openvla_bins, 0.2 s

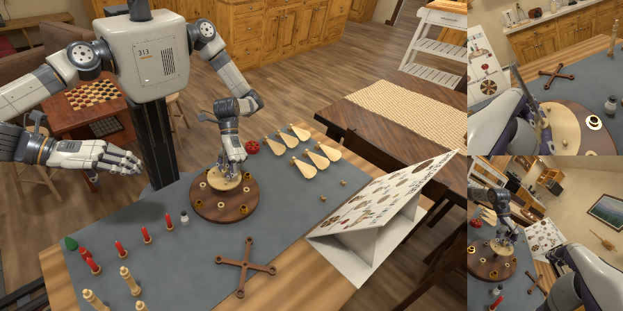R -277 43 619, 39 63 68, 91 -39 -15, 96, tips 15 -12 123, 21 106 124, 4 106 125, -13 107 122, -28 104 102. L -31 66 866, -30 85 44, -58 -53 63, 5, tips 18 -32 106, 18 -59 108, 7 -45 64, -10 -42 57, -22 -41 52. Base. Camera 746, 2 -74 -68

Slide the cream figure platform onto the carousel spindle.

128 128 128 128 128 128 255 128 128 128 128 128 128 128 128 128 128 128 128 128 128 128 128 139 139 128 128 128 0 128 128 128 128 128 128 128 128 128 128 128 128 128 128 128 128 128 128
